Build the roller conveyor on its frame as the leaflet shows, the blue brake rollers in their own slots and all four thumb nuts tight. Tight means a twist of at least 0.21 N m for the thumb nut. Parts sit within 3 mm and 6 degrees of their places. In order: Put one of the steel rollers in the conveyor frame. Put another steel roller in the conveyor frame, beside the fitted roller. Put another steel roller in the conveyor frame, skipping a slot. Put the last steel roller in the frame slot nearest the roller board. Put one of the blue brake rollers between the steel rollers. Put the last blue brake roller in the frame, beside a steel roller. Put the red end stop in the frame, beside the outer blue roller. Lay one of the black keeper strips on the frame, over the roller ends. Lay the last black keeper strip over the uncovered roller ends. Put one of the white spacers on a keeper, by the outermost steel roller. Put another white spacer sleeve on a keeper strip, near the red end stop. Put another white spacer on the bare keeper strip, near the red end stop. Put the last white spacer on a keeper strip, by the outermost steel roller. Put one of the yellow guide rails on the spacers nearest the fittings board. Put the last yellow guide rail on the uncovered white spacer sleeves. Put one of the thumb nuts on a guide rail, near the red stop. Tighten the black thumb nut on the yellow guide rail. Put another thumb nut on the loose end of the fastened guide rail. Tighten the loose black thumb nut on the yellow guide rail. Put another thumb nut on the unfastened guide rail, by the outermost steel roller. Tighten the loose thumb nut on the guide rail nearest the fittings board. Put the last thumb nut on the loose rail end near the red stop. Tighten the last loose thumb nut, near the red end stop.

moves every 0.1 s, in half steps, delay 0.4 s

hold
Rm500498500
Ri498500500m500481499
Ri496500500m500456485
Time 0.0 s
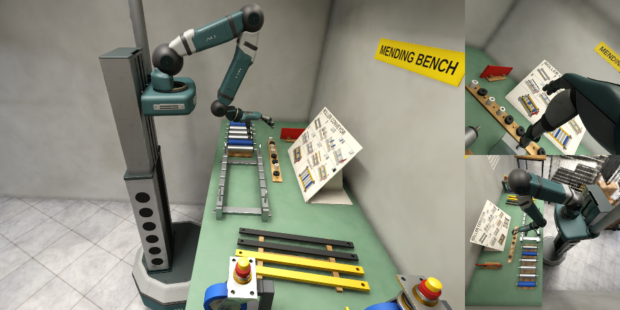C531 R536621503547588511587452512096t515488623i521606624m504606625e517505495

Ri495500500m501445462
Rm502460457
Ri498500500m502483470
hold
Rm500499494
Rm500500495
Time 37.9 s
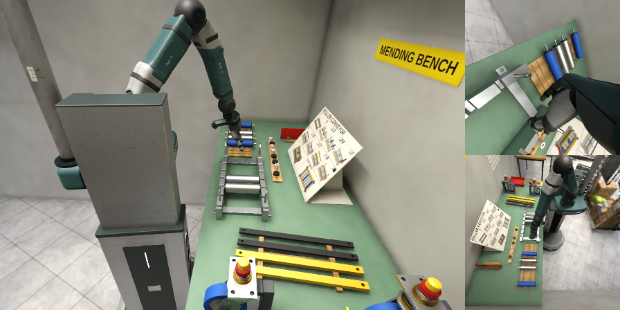C531 R514640497539586467504534594027t515518624i515576626m507544574e467504462

R483498613516496499500
R483498610516496499500
R485500606516496499500
R488506594516498499500
R494512572513500499500
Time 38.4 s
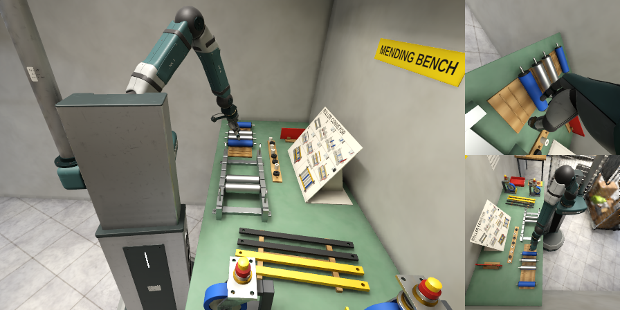C531 R511640527541589479502522598027t515517624i515576626m507544574e464510474

R500520544510502499500
R504520521507502499500
R503512509
hold
R499500499501500499500
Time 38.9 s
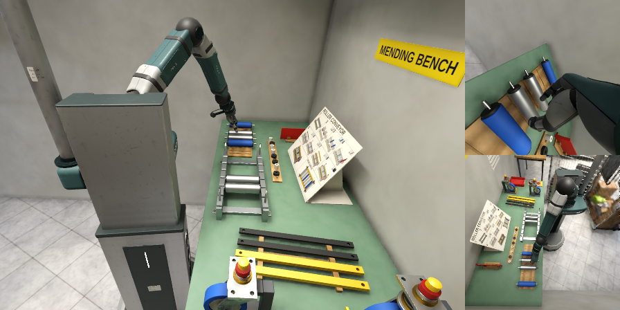C531 R508641550541591490500510599027t515518624i515576626m507544574e462518483

hold
hold
hold
hold
R513522499500502500500
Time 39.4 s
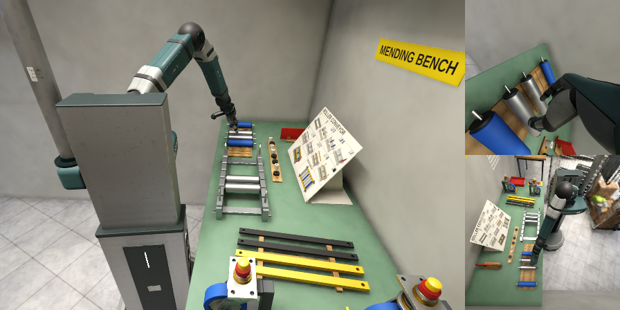C531 R509644555542591494501507600027t515517624i515576626m507544574e463521485

R523542498
R524548496500504500500
R520540498
R516532496500502500500
R511524497500502500500t500506500i500494500
R507516499
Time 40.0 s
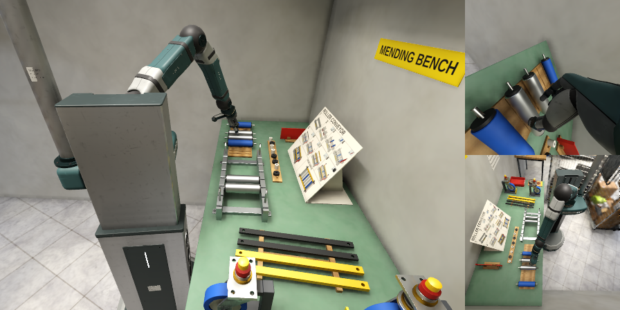C531 R511648554542590493502506600027t515517624i515576626m507544574e465524487

Ri500494500
R501502499t500504499i500495499
Rt501513497i502487497m500500498
Rt502521495i503479494m500500497
Rt502524494i503477493m500500497
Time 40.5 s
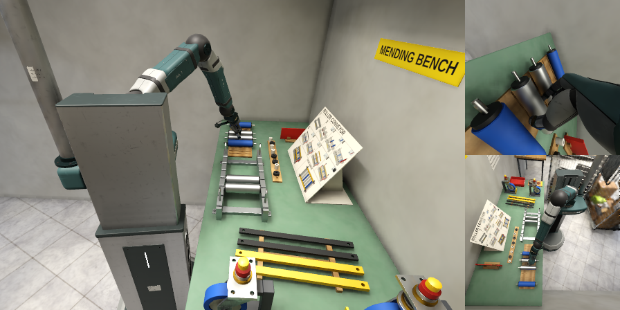C531 R515656554542591492504506600022t515521625i515572626m507544574e468530489

Rt502524494i503476493m500500497
Rm500500497
R500498500m500500497
R500488500m500500497
R500472500
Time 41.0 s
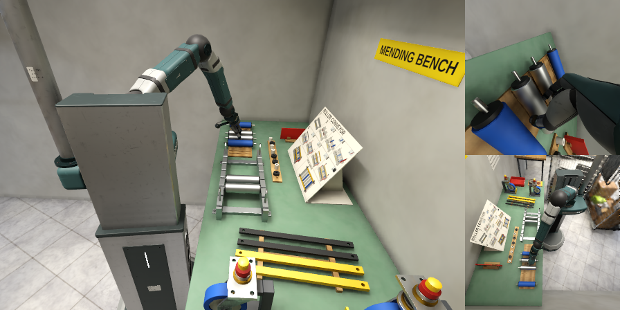C531 R515656554542590492504506600020t515522624i515571625m507544571e468531489

R501448499499498499500m500500497
R500430492497498500500
R499430467494498500500
R501438443490498498500m500501498
R503448419489500500500
